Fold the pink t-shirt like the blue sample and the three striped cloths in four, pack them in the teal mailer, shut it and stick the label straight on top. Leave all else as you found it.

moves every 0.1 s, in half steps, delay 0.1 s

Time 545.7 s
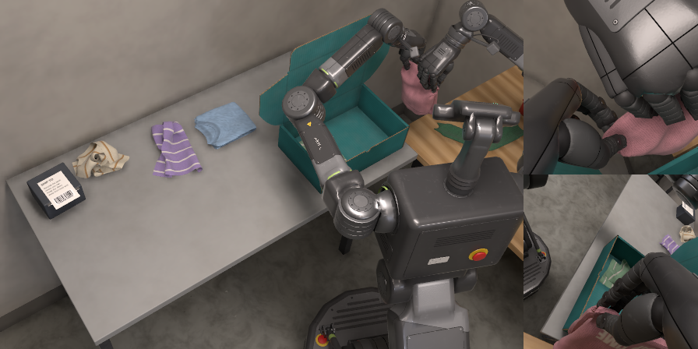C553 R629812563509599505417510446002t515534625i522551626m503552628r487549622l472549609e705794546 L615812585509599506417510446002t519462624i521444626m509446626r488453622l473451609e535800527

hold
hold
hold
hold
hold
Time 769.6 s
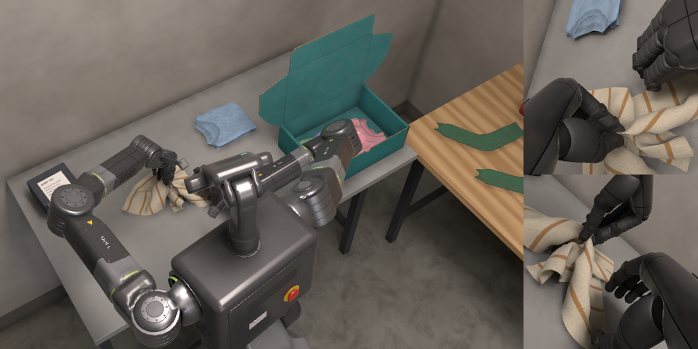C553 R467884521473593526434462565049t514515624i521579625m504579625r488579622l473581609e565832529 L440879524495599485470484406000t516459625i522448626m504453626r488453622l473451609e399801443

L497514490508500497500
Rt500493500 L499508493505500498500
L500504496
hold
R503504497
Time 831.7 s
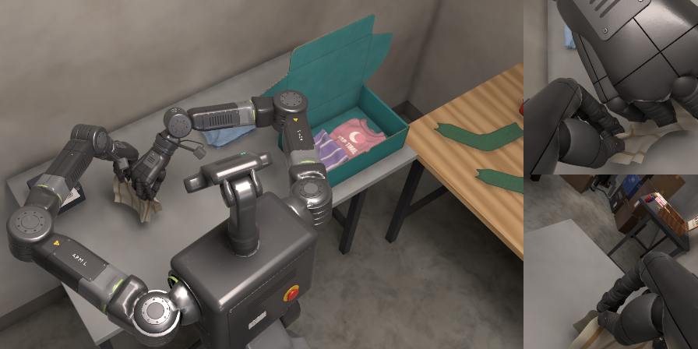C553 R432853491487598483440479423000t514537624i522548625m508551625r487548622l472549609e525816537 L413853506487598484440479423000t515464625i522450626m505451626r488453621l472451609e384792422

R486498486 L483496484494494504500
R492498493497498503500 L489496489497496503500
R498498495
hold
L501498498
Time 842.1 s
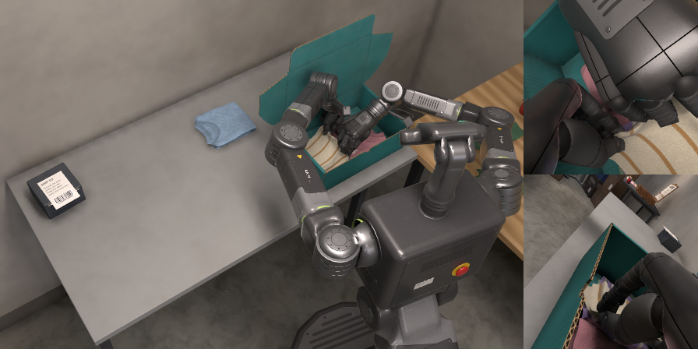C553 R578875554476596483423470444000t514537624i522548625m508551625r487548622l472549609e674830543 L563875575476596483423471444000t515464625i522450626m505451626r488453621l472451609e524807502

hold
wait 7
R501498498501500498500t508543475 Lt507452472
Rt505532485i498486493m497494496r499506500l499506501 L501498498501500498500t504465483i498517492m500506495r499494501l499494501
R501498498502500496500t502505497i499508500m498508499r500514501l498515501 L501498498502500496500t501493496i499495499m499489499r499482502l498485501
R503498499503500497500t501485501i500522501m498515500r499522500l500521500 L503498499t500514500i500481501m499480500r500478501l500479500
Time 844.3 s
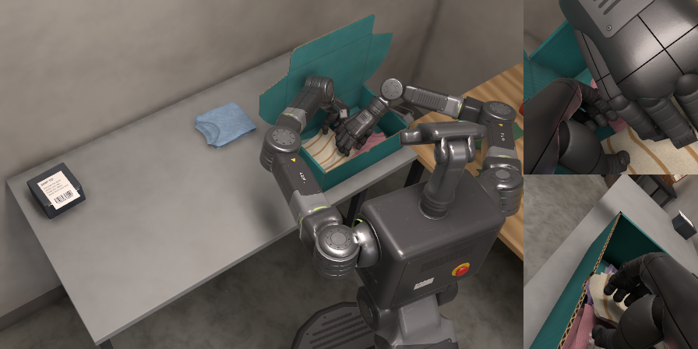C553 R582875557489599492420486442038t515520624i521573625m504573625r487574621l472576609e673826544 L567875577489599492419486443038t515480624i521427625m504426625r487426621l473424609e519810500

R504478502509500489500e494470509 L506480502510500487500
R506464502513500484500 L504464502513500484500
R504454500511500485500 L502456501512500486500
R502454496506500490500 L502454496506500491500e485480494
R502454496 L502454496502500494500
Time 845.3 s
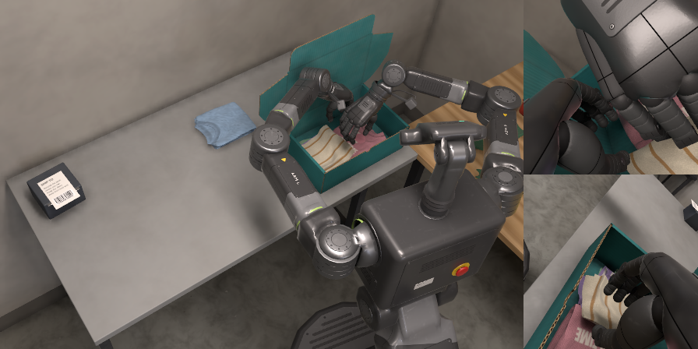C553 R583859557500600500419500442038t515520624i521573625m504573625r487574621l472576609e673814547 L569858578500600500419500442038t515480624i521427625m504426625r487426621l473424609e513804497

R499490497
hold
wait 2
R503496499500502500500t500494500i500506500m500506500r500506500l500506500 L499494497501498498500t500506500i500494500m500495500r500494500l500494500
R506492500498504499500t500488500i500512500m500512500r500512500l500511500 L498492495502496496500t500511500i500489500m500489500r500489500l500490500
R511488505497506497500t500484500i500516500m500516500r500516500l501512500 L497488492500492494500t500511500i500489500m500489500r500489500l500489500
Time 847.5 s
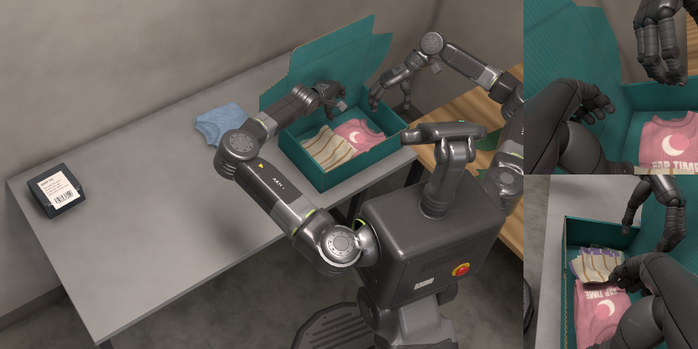C553 R607842573502595470400500494083t515498624i521596625m504596625r487596622l473593608e688807542 L565843571535592519467531411062t515492625i521414625m504414625r487414621l473412609e492789480

R530480532485526500500e511492494 L496484483508476481500e474528479
R530484532485528500500 L495484485509476482500
R529484534487528501500 L493484486511476485500
R529484534487528501500 L493484486510476487500
R529484535486528503500 L495486487510476487500
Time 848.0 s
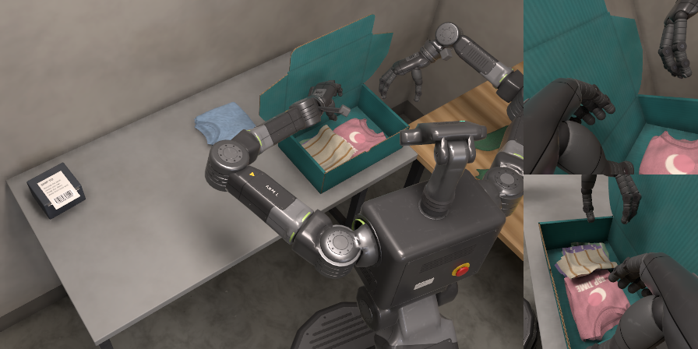C553 R615837582492590458402500519083t515498624i521596625m504596625r487596622l473593608e691806540 L564839568542584534492541409062t515492625i521414625m504414625r487414621l473412609e485801474

R527484535483528504500 L494486489512476487500
R527486535485528505500 L494486489513478488500
R525486534485528505500 L492486488513478488500
R524488536485528505500 L495488487511478489500
R524488536487528505500 L495488487511478489500
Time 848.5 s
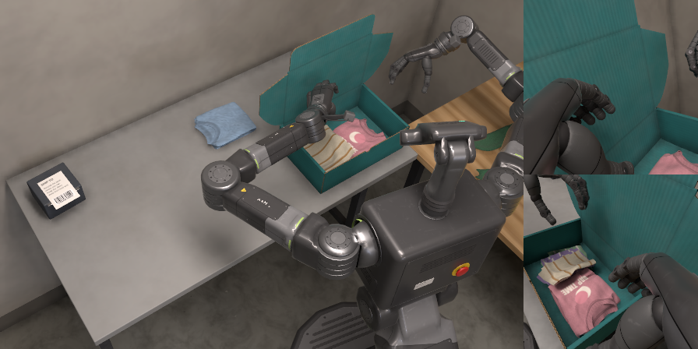C553 R622834590477583450409500542083t515498624i521596625m504596625r487596622l473593608e692806540 L562835567542576550514549414062t515492625i521414625m504414625r487414621l473412609e484815471

R522488537486528507500 L494488489512480492500
R522488537486528507500 L494490489514480493500
R516490539488530508500 L494488489513480495500
R515490543487530510500e497496503 L491488490511480494500e507522503
R510490554487532512500 L485488494511480494500
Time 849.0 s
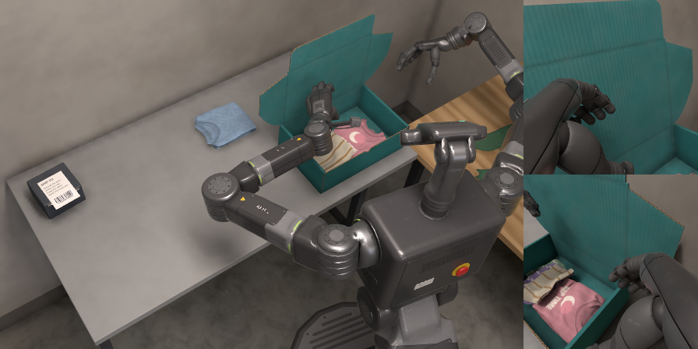C553 R626832600459575448422500562083t515498624i521596625m504596625r487596622l473593608e692806540 L560833565537567564532556423062t515492625i521414625m504414625r487414621l473412609e485823471

R503488566487534512500 L484490498511480494500
R496490574488536513500 L480490501513480495500
R490492578488536514500 L479488504512480496500
R488494573490534513500 L479490504512482498500
R486492566493530512500 L480492507510482497500
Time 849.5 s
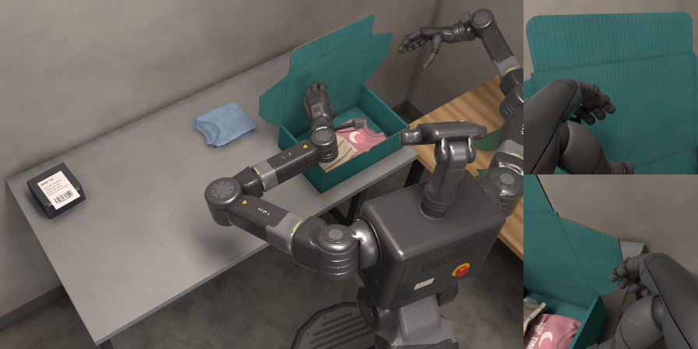C553 R625830617439565455441500581083t515498624i521596625m504596625r487596622l473593608e681807545 L556830566529560575545560434062t515492625i521414625m504414625r487414621l473412609e487828472

R489494549494522509500 L482494508507486499500
R487494536495516507500 L484494507507488499500
R482496517498510506500 L486498507504490500500
R479496504501508503500 L487500505504492500500e506500507
R471496491499506502500 L489502506502494501500
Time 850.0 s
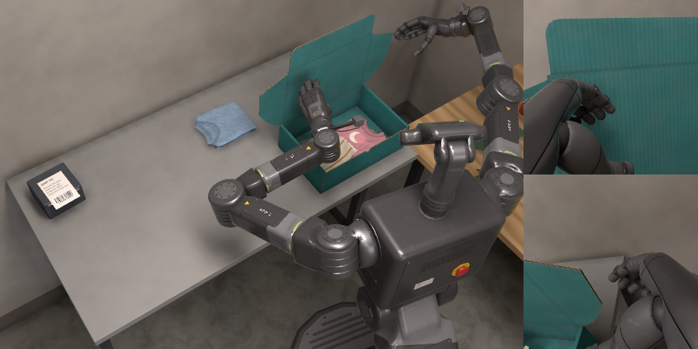C553 R621829628428558462454500589083t515498624i521596625m504596625r487597622l473593608e672807547 L552830569521555581552563443062t515492625i521414625m504414625r487414621l473412609e489831473

R466496482 L491504507502494501500
R459496474 L491508507
R456496471502502501500e538502487 L491510505503496499500
R458498470 L492508503
R466498473 L495508502
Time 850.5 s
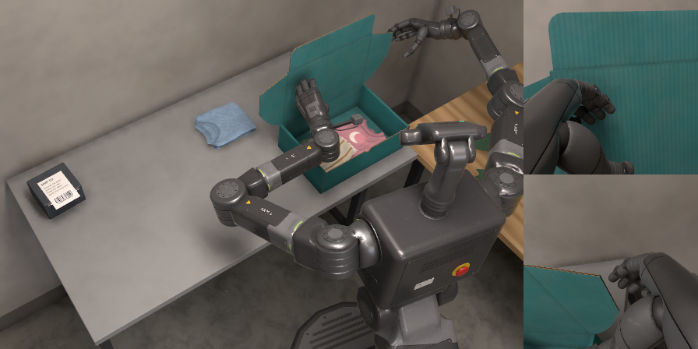C553 R612829623427558465456500590083t515498624i521596625m504596625r487597622l473593608e681808544 L549832571517554582555564446062t515492625i521414625m504414625r487414621l473412609e490832473

R476498479 L496504500
R484498487 L497502501
hold
hold
R498496495
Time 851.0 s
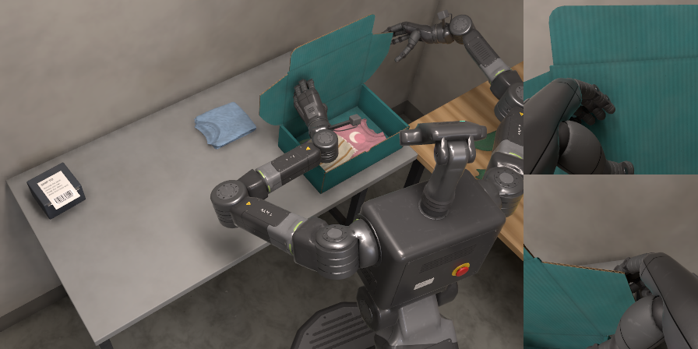C553 R608829621426558465457500590083t515498624i521596625m504596625r487597622l473593608e683809544 L549833572517554582555564446062t515492625i521414625m504414625r487414621l473412609e490832473

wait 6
R497496497
hold
hold
hold
R502496494
R505496493
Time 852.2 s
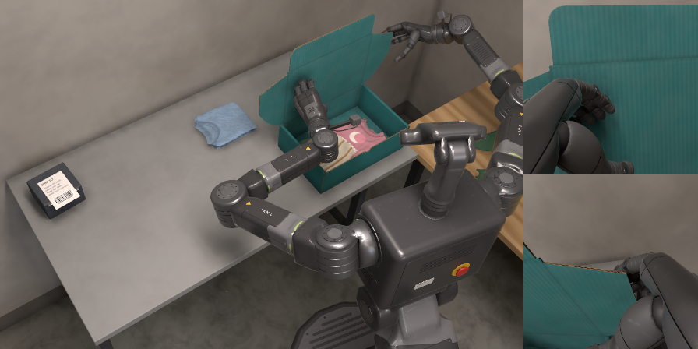C553 R608828620426558465456500590083t515498624i521596625m504596625r487597622l473593608e683808544 L549833572517554582555564446062t515492625i521414625m504414625r487414621l473412609e490832473

R509496489
R513498484
R518498477
R518496473
R517496468
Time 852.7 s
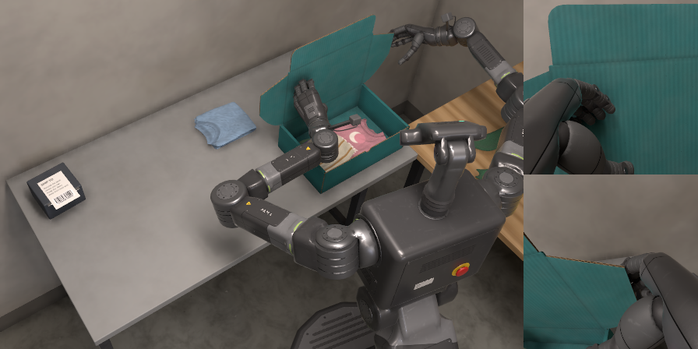C553 R611829617426558465457500590083t515498624i521596625m504596625r487597622l473593608e689809541 L549833572517554582555564446062t515492625i521414625m504414625r487414621l473412609e490832473

R515496463
R513498462
R510498461
R505498461i500499501
R501496460
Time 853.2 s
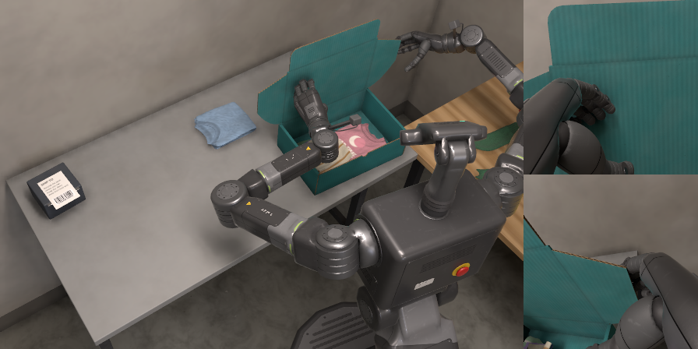C553 R615829608426558465457500590084t515498624i521597625m504596625r487597622l473593608e698809535 L549833572517554582555564446062t515492625i521414625m504414625r487414621l473412609e490832473

R497496460
R493496458e524494484
R491498459e521490485 Lm500500501
R487498462
R482498465
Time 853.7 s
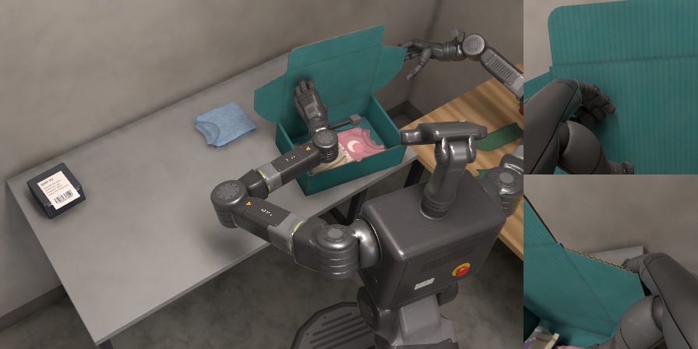C553 R613828599426558465457500590083t515498624i521596626m504596625r487597622l473593608e704808531 L549832572517554582555564446062t515492624i521414625m504415626r487414621l473412609e490832473

R479498466
R476496469i500499499
R473498470500500500500
R470498473l500503499
R471498475i500501500l499504498 Lm500499499
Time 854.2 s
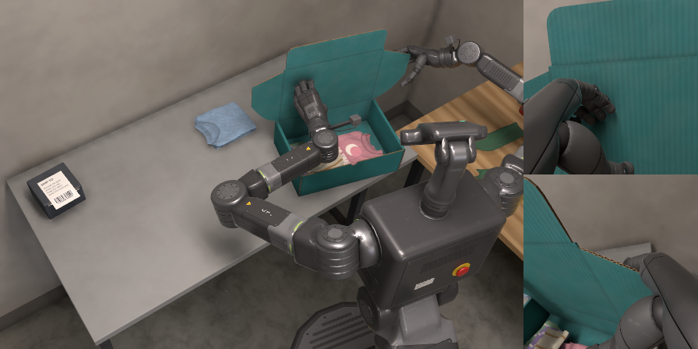C553 R607829592426558465457500590083t515498624i521595625m504596625r487597622l473594607e706807530 L549833572517554582555564446062t515492624i521414625m504415626r487414621l473412609e490832473

R473496480 Lm500500499
R476496486 L499498497
R480498490
R488498493
hold
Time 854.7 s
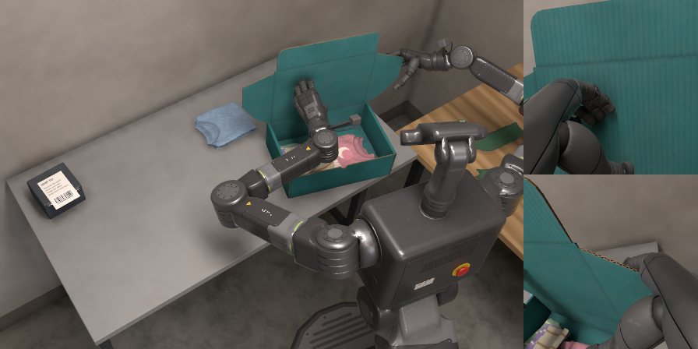C553 R603828590426558465457500590083t515498624i521596625m504596625r487597622l473594607e705807531 L549833572517554582555564446062t515492624i521414625m504415625r487414621l473412609e490832473

hold
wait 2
R498498499499502502500t500503500i500497500m500498500r500498500l500496501 L495498491499500497500t500498500i500502500m500502500r500502500l500501500
R498498504498504506500t500509500i500491500m500492500r500492500l500491502 L491496485498502495500t500492500i500508500m500508500r500508500l500506500
R501498509494508509500t500513500i500487500m500488500r500488500l499489501 L482494475496506490500t500496500i500502500m500501500r500506500
R502498516494512515500t500512500i500487500m500488500r500488500l499503499 L475492466496508483500t501481498i500510500m500504500r500505500l500506499
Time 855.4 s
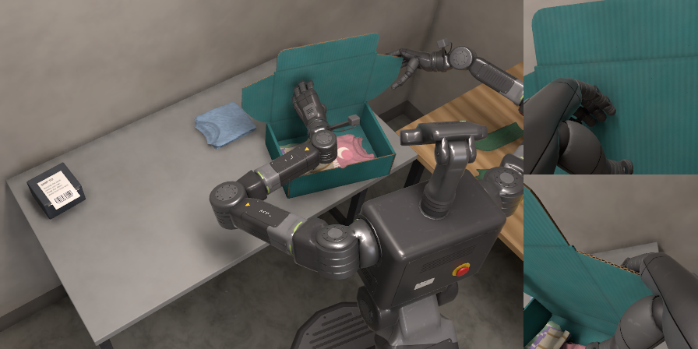C553 R602828592423554466460500592062t515508624i521585625m504586625r487587622l473582611e705808531 L547832569522555581556560444053t515486624i521419625m504419625r487420622l473418610e488832471

R502498522492514519500t500512500i500488500m500488500r500488500 L465492458495510476500t500498500i500504500m500503500r500503500l500501500
R503500525492516520500t500504500i500495500m500495500r500495500 L458492450492512473500t500498500i500505500m500505500r500504500l500503500e451482430
R500498522492516519500t500503500i500496500m500495500r500495500 L447492450492514471500t499500500i500502500m500501500l500503500e447474418
R498498516495514517500t500503500m500497500r500497500 L442490452492514471500t501482496i500510498m500503499
R496496509497508512500t500499500i500500501m500499500r500497500 L436492455494514472500t500501500i500499500m500502500l500501500
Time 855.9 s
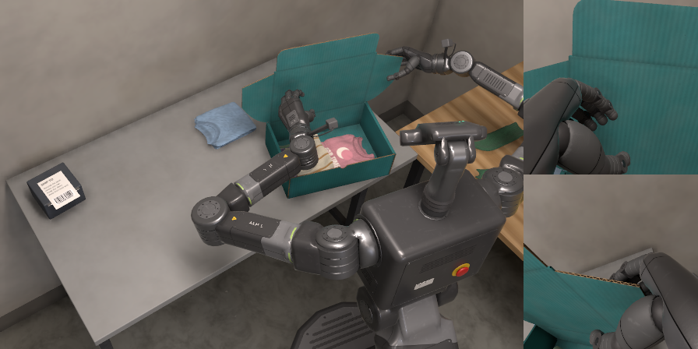C553 R602828597412539473471500596044t515516624i521575625m504576625r487577622l472590609e706811530 L536831558542552574562543434030t515472623i521430625m504424624r487424622l473423609e477828453

R495498507497506507500t501508499i500495499m500498499l500498501 L433492458495514474500i500497501
R496496505498506506500t500501500i500499500m500499500l500496500 L425494461495512476500i500495501
R495498502498504506500t500505500i500497500m500498500l500491500 L421494466495512476500
R497498501500504506500t500499500i500502500m500500501l500490500 L420494469496510477500
R497498501t500499500 L422494475496510479500e486458434
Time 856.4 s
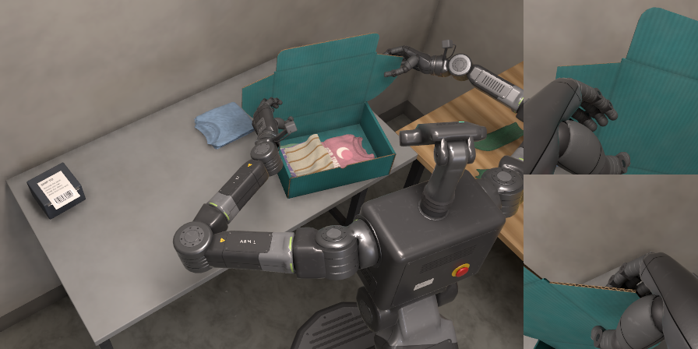C553 R601828599409534476474500597039t515520624i521573625m504575625r487576622l473581609e705813530 L520830551558546568562529427042t515482624i521425626m504425625r487424622l473422609e470821432

R499500502498502504500i500502500 L424496480495510481500e490454446
R499498502498502504500m500500499 L428494486495512481500e492446462
L443496492496510483500e495448481
R498498499 L460496499497508486500
L471498501496508488500
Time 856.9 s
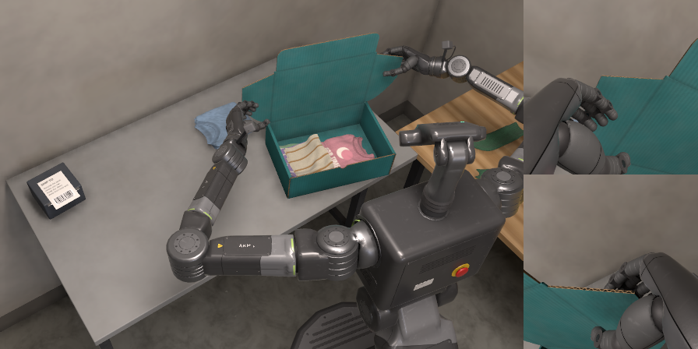C553 R601828600408532477476500597042t515519624i521575625m504575625r487576622l473578609e705814530 L505829548571538560559515421042t515482624i521425626m504425625r487424622l473422609e468809424

R500498500499502502500 L474498506497508490500
L474496511497506492500
L469496511496506494500
R501498498 L469496511496506494500
L469498511496506494500
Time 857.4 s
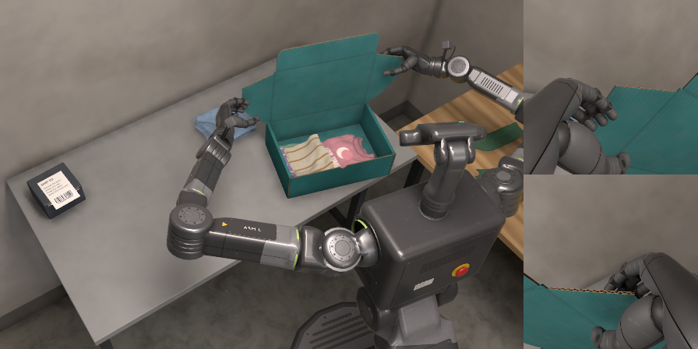C553 R601828600408531478477500597042t515519624i521575625m504575625r487576622l473578609e705814530 L499828551576535555555510417042t515482624i521425626m504425625r487424622l473422609e469791431

L474500511494506493500
L468498519493510491500
L453498535492516488500e520472573
L458498545493520491500e520494584
L481500546493518495500e515512573
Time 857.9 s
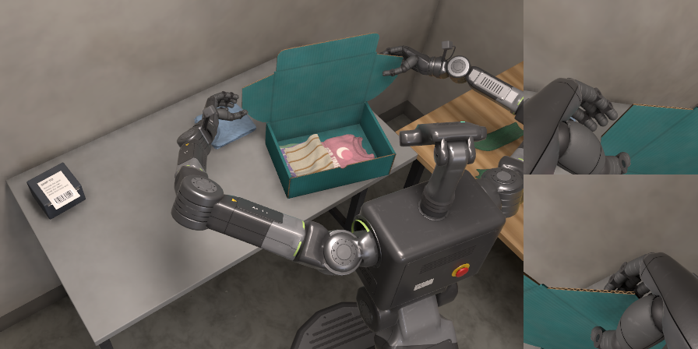C553 R601828600408531478477500597042t515519624i521575625m504575625r487576622l473578609e705814530 L490828557584531545547502412042t515482624i521425626m504425625r487424622l473422609e474783445

L511498541497512497500e510518554
L532496539501508498500e509518536
Re500496500 L541498532e505520526
L543498526500502500500e503516519
L541496521e502512512
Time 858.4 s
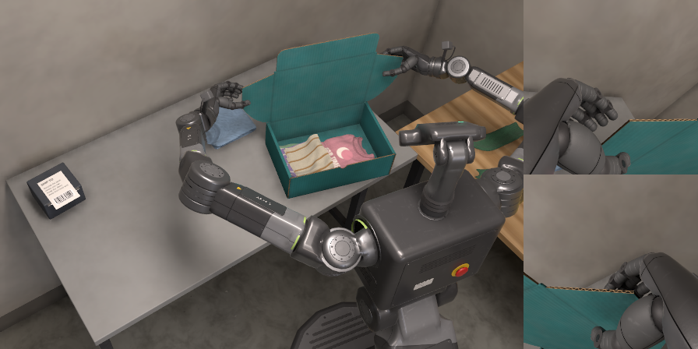C553 R601828600408531478477500597042t515519624i521575625m504575625r487576622l473578609e705813530 L497828566587530538540500408042t515482624i521425626m504425625r487424622l473422609e476787454

L540500514
L537498509
L532498502
L524498499
L516498498
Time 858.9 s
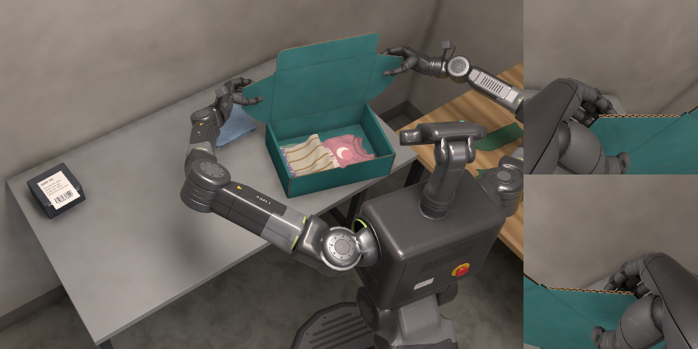C553 R601828600408531478477500597042t515519624i521575625m504575625r487576622l473578609e705813530 L505828569587531538540500408042t515482624i521425626m504425625r487424622l473422609e476788455

L510498497
hold
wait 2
Rt500504500i500495500m500496500r500495500l500496500 Lt500495500i500505500m500504500r500505500l500504500
hold
Rt500504500i500495500m500496500r500495500l500496500 Lt500495500i500506500m500504500r500505500l500504500
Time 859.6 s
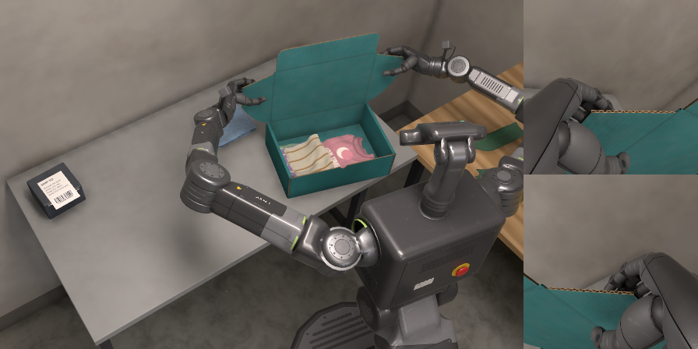C553 R601828600408531478477500597036t515521624i521571625m504572625r487572622l473575609e705813530 L506828569587531538540500408035t515478624i521429626m504428625r487428622l473425609e476788455

Rt500504500i500495500m500496500r500495500l500496500 Lt500496500i500506500m500504500r500505500l500504500
Ri500495500m500496500r500495500l500496500 Lt500496500i500506500m500504500r500505500l500505500
Rt500504500i500495500m500496500r500495500l500496500 Lt500496500i500506500m500504500r500505500l500505500
Rt500504500i500495500m500496500r500495500l500495500 Lt500496500i500506500m500504500r500505500l500505500
Rt500504500i500495500m500496500r500495500l500495500 Lt500496500i500506500m500504500r500505500l500505500
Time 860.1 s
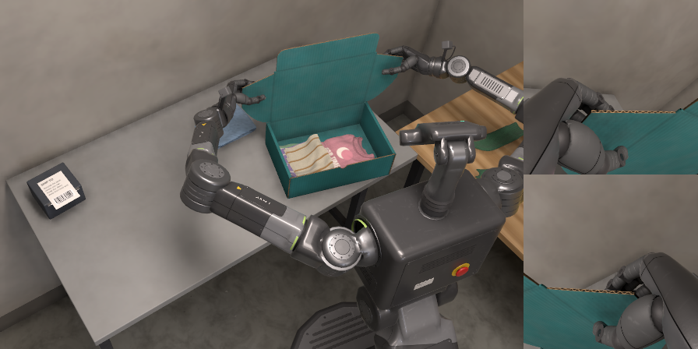C553 R601828600408531478477500597024t515526624i521564625m504566625r487565622l473569609e705813530 L506828569587531538540500408022t515472624i521438626m504434625r487436622l472432609e476788455

Rt500504500i500495500m500496500r500495500l500495500 Lt500496500i500506500m500504500r500505500l500505500
Rt500504500i500495500m500496500r500495500l500494500 Lt500496500i500506499m500504500r500505500l500506500
Rt500504500i500494500m500496500r500495500l500494500 Lt500496500i500506499m500504500r500505500l500506500
Rt499504500i500494500m500496500r500495500l500494500 Lt500496500i500506500m500504500r500505500l500506500
Rt499504500i500494500m500496500r500494500l500494500 Lt500496500m500504500r500505500l500506500
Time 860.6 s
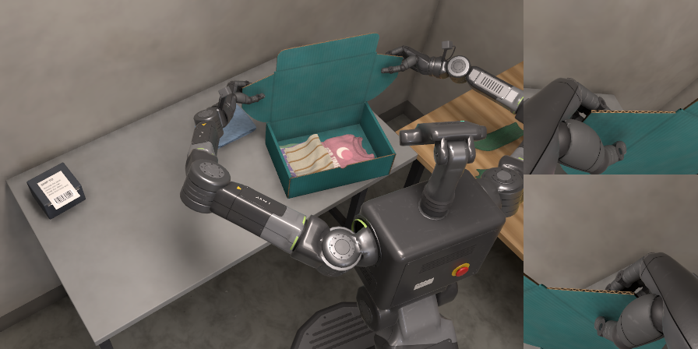C553 R601828600408531478477500597012t516532624i521556626m504561625r487557622l473561610e705813530 L506828569587531538540500408009t515467624i521446625m504439625r487443622l472441609e476788455

Rt500505500i500495499m500496500r500494500l500494500 Lt500495500i500499500m500504500r500505500l500506500
Rt500501500m500496500l500495500 Lt500495500m500505500r500504500
Rt500499500i500498500m500496500 Lt499500500m500505500r500501500
Rm500495500r500499499 Lm500505500
Rm500495500 Lt500493498i500503499m500500499r500502499l501502499
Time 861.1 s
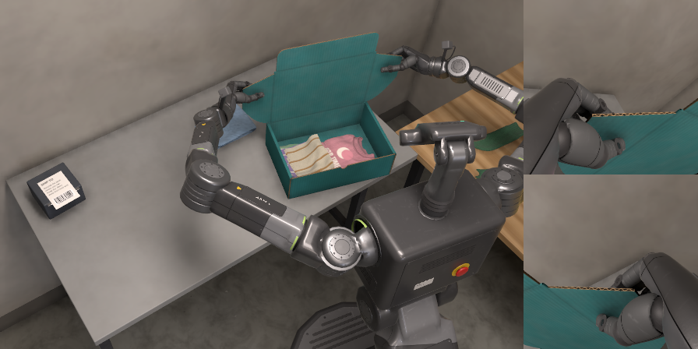C553 R601828600408531478477500597004t515534625i521551626m504554625r487552622l472553610e705813530 L506828569587531538540500408003t515465625i521445626m504447625r487447622l472447610e476788455

R499498497t501513497i499494498m500498499r500498499 Lt502482494i499509497m500501498r501503499
Rt502524492i499489495m501497498r501497499 Lt503472488i499514494m500504497r501504498l501502499
Rt503530487i498484492m501495496r501496498l500496500 Lt503471487i499513494m500506497r501505498
Rt503527488m501494496r501495498 L499498497500500500500t503473488
Ri497483492m500493496l501497499
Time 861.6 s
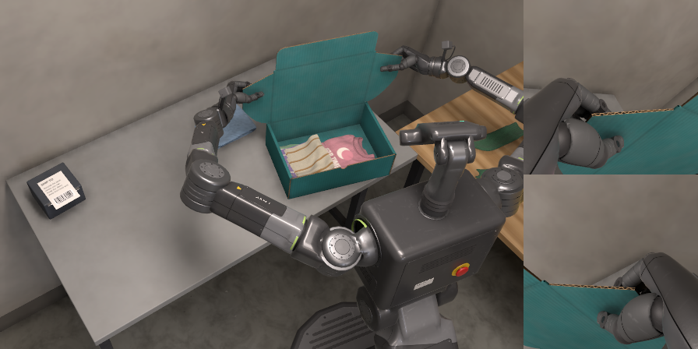C553 R601828600408532478476500597000t516538624i523550625m505551624r488551621l472551610e705813530 L506828569587531538540500408000t515461624i522448625m504448624r487448622l472448609e476788455

Rm500494497l501497499
Rt502527488 Li498514494
Ri497483492l501498499
hold
hold
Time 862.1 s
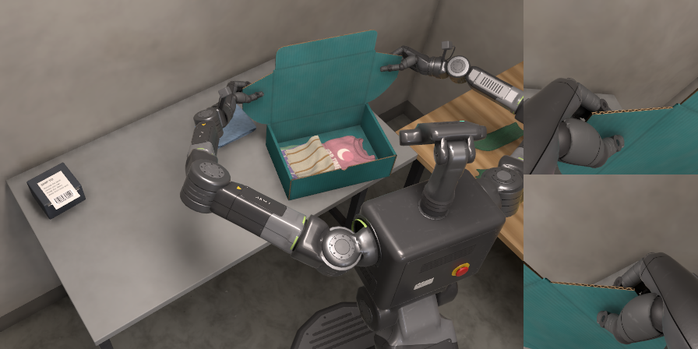C553 R601828600408531478476500597000t515538624i521550625m504551624r488550621l472550609e705813530 L506828569587531538540500408000t516461624i524448625m504448624r487448622l472448609e476788455

hold
R503498499 L502496496
L502494496
R503498499
L501496498i496515493
R501498498500502500500i499482492m500495498l502499500
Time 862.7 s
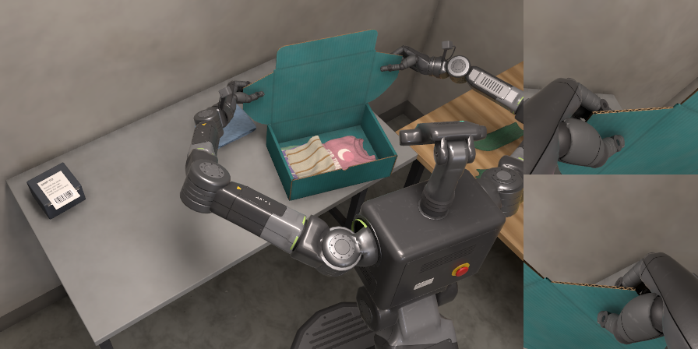C553 R601828600408531478476500597000t515538624i520550625m504551624r488550621l472550609e705814530 L506828569587531538540500408000t516461624i524448625m504448624r488449622l473448609e476788455

hold
hold
hold
Re498520499
Re497534497
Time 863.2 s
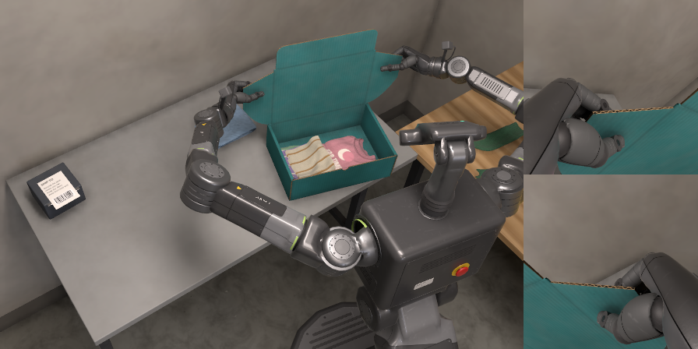C553 R601828600407531478477500597000t515538624i521550626m504551624r488550621l473550610e705814530 L506828569587531538540500408000t516461624i524449625m504448624r488449622l473448609e476788455

Re494540498
Re492534499 Lt501473487i495516492m501504498
Re493536497
Re491538496
Re488540497
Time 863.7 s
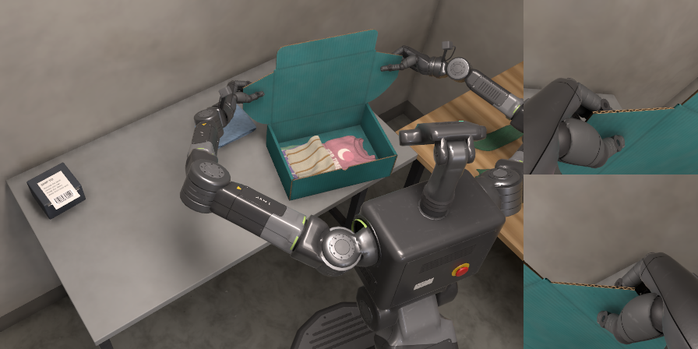C553 R601828600408531478477500597000t515538624i521550626m504551624r488550621l473550610e704824529 L506828569587531538540500408000t516461624i525449625m505448624r488449622l473448609e476788455

Re486542497
Re482544497 Li494516491l501501500
Re484538496
R502498496500502500500 L502498496500498500500
R502498496500506500500 L500498496500494500500
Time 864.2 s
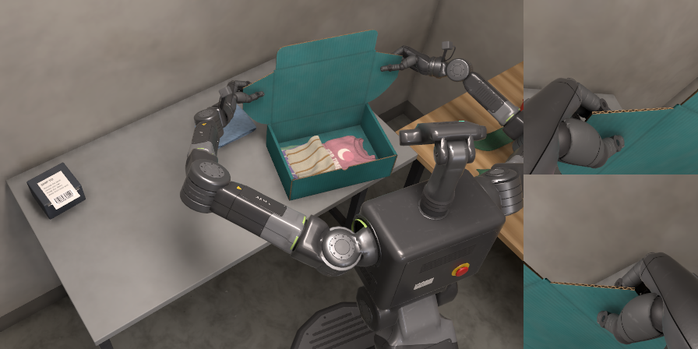C553 R601828600407531479478500598000t515538624i521550626m504551624r488550621l473550610e701832528 L506828569587531538540500409000t516461624i522449625m505448624r487448622l473448609e476788455

R502498494500508500500 L500496494500492500500i498516493r501505498
R502498494500512500500 L500496494500488500500
R502498494500516500500 L500498494500484500500t503474488i500515493
R501498492500520500500m500496498l500498499 L501500492500480500500i503513494
R502498490500522500500 L504498491500478500500
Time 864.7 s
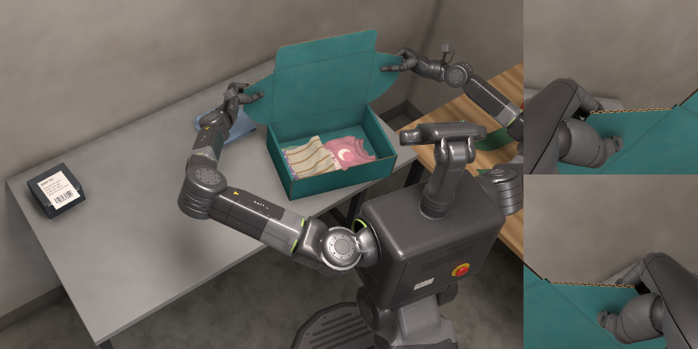C553 R601828600406531489489500599000t515538624i521550626m504551624r488550621l473550610e704829526 L507828568583531547550500413000t515461624i519448625m504448624r488448622l473448609e474791450

R503498486500520500500 L505498489500478500500
R502498486498520499500 L505498487500478500500i500515493l499501499
R502498486498522499500 L507498488500478500500
R501498487500522500500 L507498488498478499500
R501498487499522502500 L506500490499480497500
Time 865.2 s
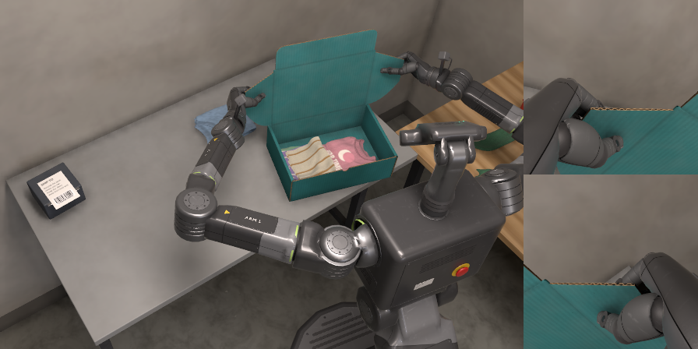C553 R602828597405532507508499600000t515538624i521550626m503551624r488550621l472551610e707829524 L508828566571531563566501425000t515461624i518448625m505448624r488448622l472447609e470804443

R498498488499522502500 L506500490499480497500
R498500488497522501500 L508500490500478500500
R498500488498520499500 L508500490500478500500
R498498488498518499500 L507500492501482498500
R497500490499516502500 L507500494499484497500
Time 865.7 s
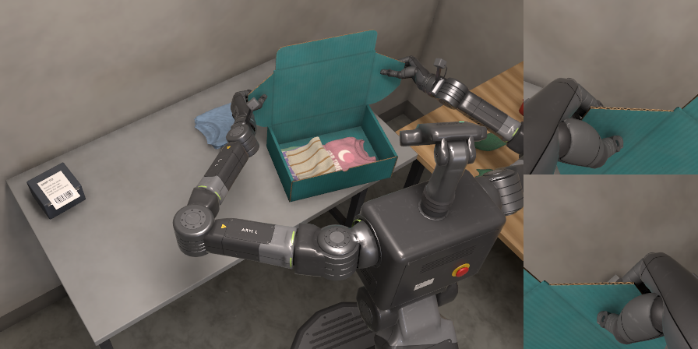C553 R602828596408532521522499598000t515538624i521550625m503551624r488550621l472551610e705837522 L508828565561531573576501435000t515461624i518448625m505448624r488448622l472446609e470814441

R499500493499512502500 L504500495499488497500
R498500495499508502500 L504500495499492497500i502514494m500504499l499502500
hold
hold
R499498497498502499500m501497499l502497499 Lm500504498l498504499
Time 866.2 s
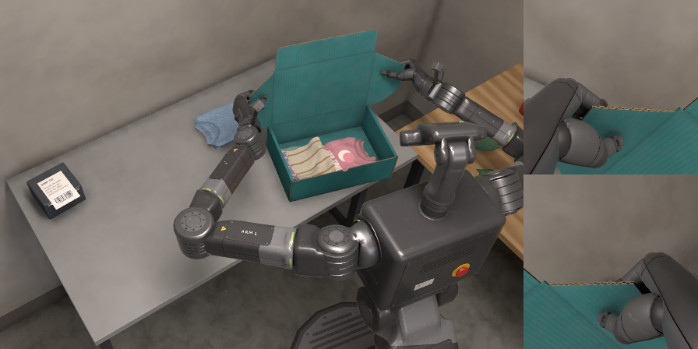C553 R602828595409531527528499596000t515538624i521550625m503551624r488550621l473551610e703839522 L509828564557531576580500440000t515461624i524449625m504448625r488448622l472446610e470815441

hold
hold
hold
Li495514493l500503499
R498500499499502502500 L503498499500498500500
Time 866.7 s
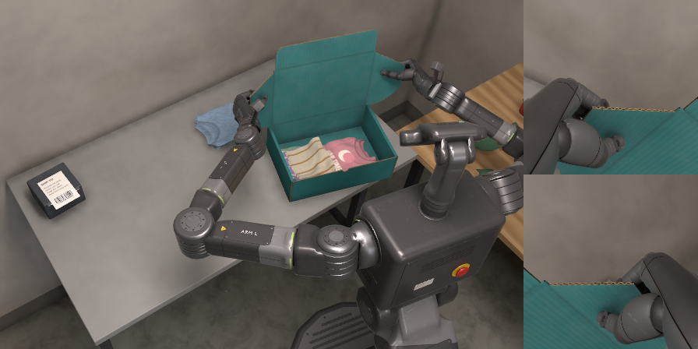C553 R602828595409532527528499596000t515538624i521550625m504551625r487550621l473551610e703839522 L509828564557531576580500439000t515461624i522449625m504448624r488448622l471447610e470815441

L503498499500496500500
R497500497499506502500 L503500499499494497500
R497500497499508502500 L503500497499490497500
R495500496499512502500 L505500498499486497500
R495500496498516499500l500497499 L508500497498484499500
